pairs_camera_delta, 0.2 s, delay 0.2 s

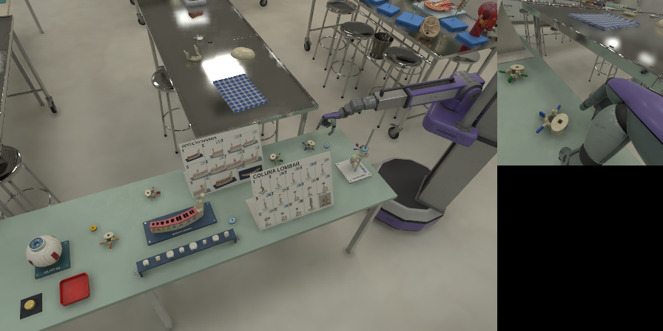R 439 -205 1864, -29 87 41, -83 -44 35, 38, tips 15 8 122, 15 87 123, 7 37 87, -9 31 78, -18 32 70. Base. Camera 1390, 3 -65 -76

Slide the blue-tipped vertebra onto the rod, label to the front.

position x=-8 y=+1 z=+7 rotation rx=+0.7 ry=-0.5 rz=-1.2 grip=-1 thumb thumb_x=+0 thumb_y=+0 thumb_z=+0 index index_x=+0 index_y=+0 index_z=+0 middle middle_x=+0 middle_y=+0 middle_z=+0 ring ring_x=+0 ring_y=+0 ring_z=+0 little little_x=+1 little_y=+0 little_z=+0
